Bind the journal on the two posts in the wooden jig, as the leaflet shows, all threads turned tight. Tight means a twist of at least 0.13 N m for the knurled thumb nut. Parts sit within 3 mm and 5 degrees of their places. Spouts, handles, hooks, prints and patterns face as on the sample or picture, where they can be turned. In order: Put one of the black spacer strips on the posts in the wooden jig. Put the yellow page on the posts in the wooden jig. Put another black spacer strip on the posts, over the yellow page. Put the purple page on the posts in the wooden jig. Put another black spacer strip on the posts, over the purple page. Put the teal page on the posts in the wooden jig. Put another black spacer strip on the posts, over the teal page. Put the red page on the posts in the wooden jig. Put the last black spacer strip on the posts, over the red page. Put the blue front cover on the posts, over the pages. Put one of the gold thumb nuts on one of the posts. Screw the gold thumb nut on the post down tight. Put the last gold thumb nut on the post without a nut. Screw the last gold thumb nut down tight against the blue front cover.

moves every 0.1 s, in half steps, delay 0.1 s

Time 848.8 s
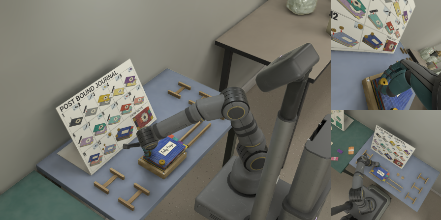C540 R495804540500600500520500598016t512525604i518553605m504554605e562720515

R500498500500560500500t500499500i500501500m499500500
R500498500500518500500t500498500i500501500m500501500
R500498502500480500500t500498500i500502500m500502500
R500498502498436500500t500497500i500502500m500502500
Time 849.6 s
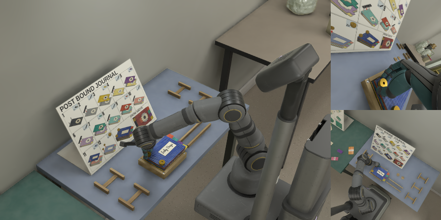C540 R495804540500600500514500599026t511520604i518557605m503559606e563720515

R502500498498374500500
R502500500498374500500
R504500500498380500500i500501500
R502498500500402502500
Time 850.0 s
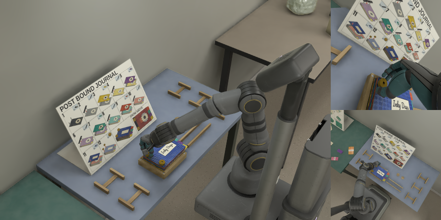C540 R495804540501600500441501581028t512519604i518559605m503560606e579715519

R500498500500426502500
R500498500500442502500
R500500502500446500500
R500500502500448500500
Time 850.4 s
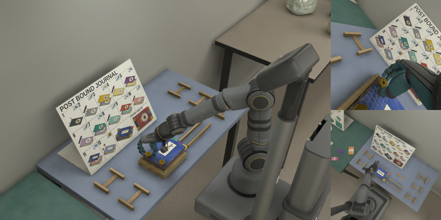C540 R495804539500600500409501541028t512519604i518560605m503560606e585714522

R500500502500448500500
R500498502500448500500
R500498502500446500500
R500498500500446500500
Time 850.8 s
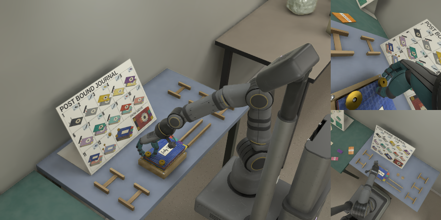C540 R496804540501600500401501511028t512519604i518560605m503560606e585714523

R500498500498434500500
R500498500498412502500
R498498502498390502500e409518485
R498498504498376504500
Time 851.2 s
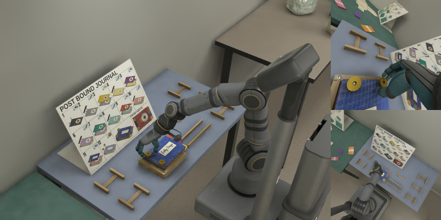C540 R496804540502600500404502472028t512519604i518560605m503560606e580715522

R498498502500372502500
R502500504498372502500
R504500502498374500500
R504500502498374498500e412556515
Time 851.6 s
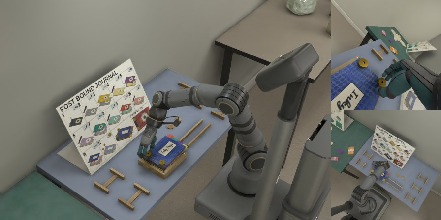C540 R495803540500600501442501419028t512519604i518560605m503560606e561721521

R502500502498376498500
R500500502498378498500
R500500502498392500500t500505500i500496500m500494500
R500500502500418500500
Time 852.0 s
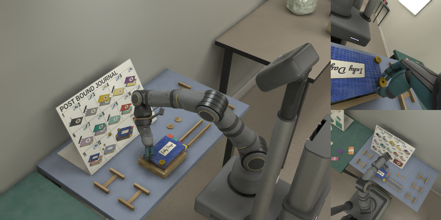C540 R496804540500600500524500403028t512519604i518560605m503560606e547730524

R500500502500446500500i500496500m500494500
Rt500504500i500496500m500494499
Rt500504500i499500500m500496500
Rt500501500i499499500m500499500
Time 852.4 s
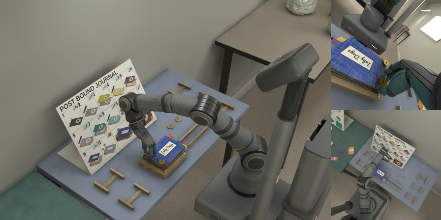C540 R496804540500600500559500419019t512523604i518556605m503554606e543734524

R502500502500500500500t501506498i499496499m500498499
Rt501511497i500492498m501496498
R502500502500506500500t501509497i500494498
R502500502500520500500t501509497i500493498m500495498
R502502502500546500500t501510497
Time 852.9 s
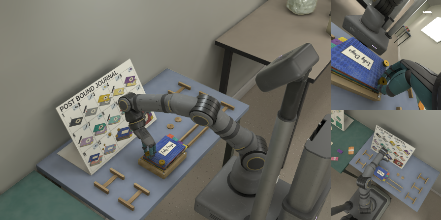C540 R496804540500600500560500420017t513525604i517555605m503553606e543734524

R502500500500576500500
R502500500500602500500
R500500500500618500500t501512497i500493498e558452490
R500500500500624500500
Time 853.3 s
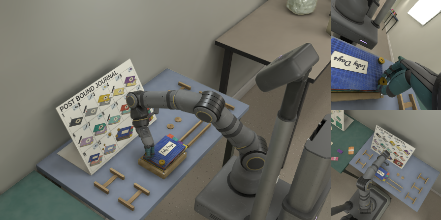C540 R496804540500600500533500405016t512524604i518554605m503552605e547730525

R500500498500626500500t502514496i500492498
R500500498500626502500
R500500498500626500500
R500500500500624500500
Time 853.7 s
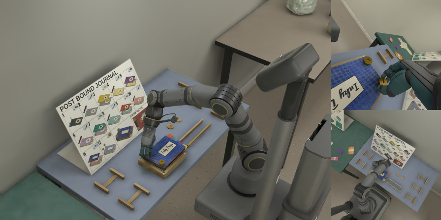C540 R496804540500600500450500413016t512524604i518554605m503552605e561721523

R500500500500626500500
R500500500502614500500
R500500500502590500500
R498500500502568502500
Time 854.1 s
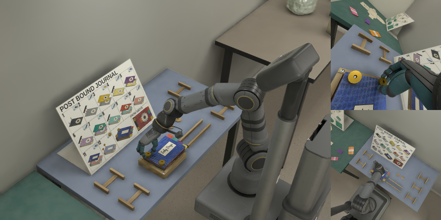C540 R496804540501600500404501471016t511525604i518554605m503552605e579715522

R498500500502556500500
R498500500500552500500
R498500500500550500500
R498500500500550500500
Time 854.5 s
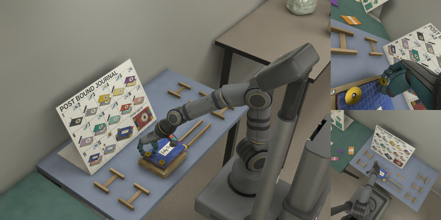C540 R496804540501600500400501510016t511525604i518554605m503552605e585714523

R498500500502550500500
R498500502502550500500t504513496m501495498
R496500504502552500500
R496500504502568500500
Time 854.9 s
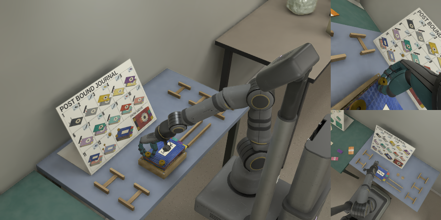C540 R496804539500600499408501539016t511525604i518554605m503553605e585714522

R496500504502592500500
R496500504504612500500
R494498504504624500500
R496498504504628498500
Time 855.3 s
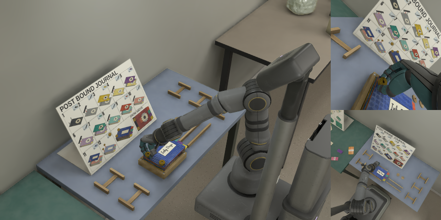C540 R496804540500600498431501573016t511525604i518554605m503552605e580715520

R496500504502628498500
R498500504502626498500t505514497
R498500504502622498500t504513497i499493498
R498500504502604498500t502506498i499497499m500498499
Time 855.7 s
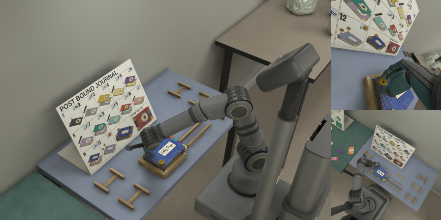C540 R495804540500600499510501599016t512524604i518554605m503552605e564719515

R498500504500578498500t500500499i501500500m500501500
R498498504500538498500t500499500i500501500
R498496504500498498500t500498500i500502500m500501500
R500496504500454500500t501498500i500502500m500502500
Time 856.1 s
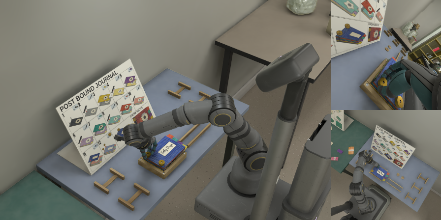C540 R495804540500600500557500582019t511523604i519555605m503554605e554725514

R500496502500416500500t501497500i500503500m500503500
R500498500500388500500t501497500i500503500m500504500
R500498500500374500500m500504500
R502498498500368500500i500502500m500504500
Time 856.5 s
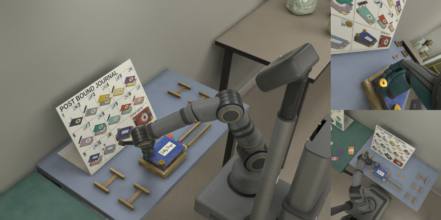C540 R495804540500600500529500596024t511520604i518557605m503556605e562721515

R502498498500368500500t501499500m500502500
R502500498500374500500
R502500500498384500500
R502500500498394500500i499500500
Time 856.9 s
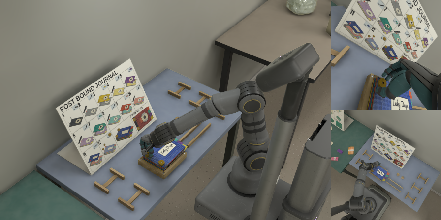C540 R495804540501600500444500583028t512519604i518560605m503560605e578715519

R502498500498412500500
R500498502500430502500
R500498502500444502500
R500500504500448500500
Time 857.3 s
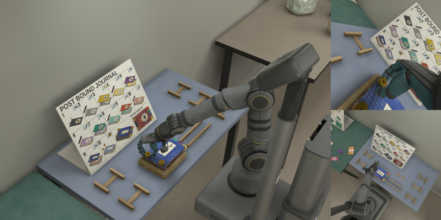C540 R496804539501600499408501540029t512519604i517560605m503560605e585714522

R500500502500448500500
R500500502500444500500
R500498500500440502500
R498498500500436502500
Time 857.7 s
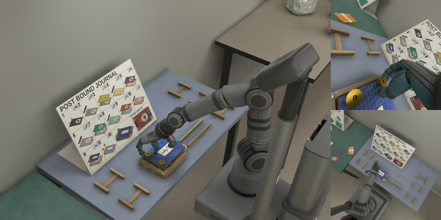C540 R496804540501600500400501509029t512519604i517560605m503560605e585714523

R498496500500432502500
R498498502500416502500e440512488
R500498502498394500500
R500498502498376502500
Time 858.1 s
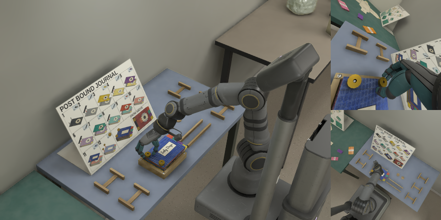C540 R496804540501600500405501468029t512519604i517560605m503560605e579715522

R500498504498368502500
R502500504498368500500
R502502502498372500500m500499500
R504502502498392498500t500504500i500496500m500495500e426548512
